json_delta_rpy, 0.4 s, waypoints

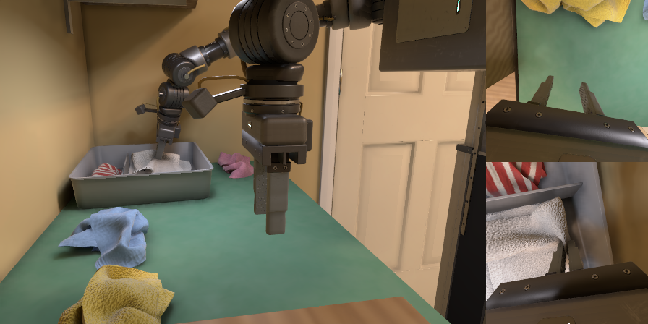R 703 -462 58, 27 -32 -91, 3 -94 34, 8. L 522 287 141, 1 0 -100, 3 -100 0, 51. Base. Camera 617 674 301, -16 -96 -24, -99 16 0

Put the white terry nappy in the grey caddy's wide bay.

{"right": {"position": {"x": 0.6, "y": -15.7, "z": -20.9}, "rotation": {"roll": 2.4, "pitch": -0.7, "yaw": 0.8}, "grip": 0.04}, "left": {"position": {"x": -0.2, "y": 0.1, "z": -0.3}, "rotation": {"roll": 0.0, "pitch": -0.1, "yaw": 0.0}}}
